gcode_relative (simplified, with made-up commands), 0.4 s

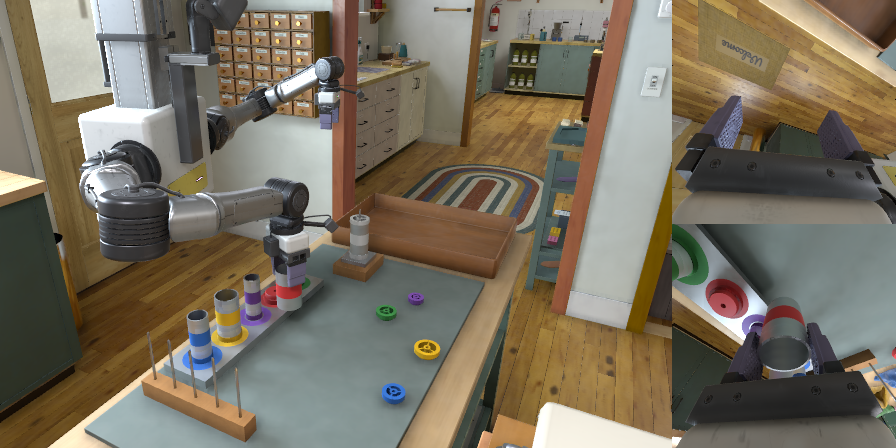R 427 -232 976, 1 -1 -100, 74 -67 1, 54. L 345 517 1135, 0 0 -100, 0 -100 0, 94. Base. Camera 729 -1152 1513, -19 90 -40, 98 21 0

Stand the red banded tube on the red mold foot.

T1 G91 G1 X-48.0 Y68.3 Z-3.9 A0.2 B0.4 C-0.5 S49.1
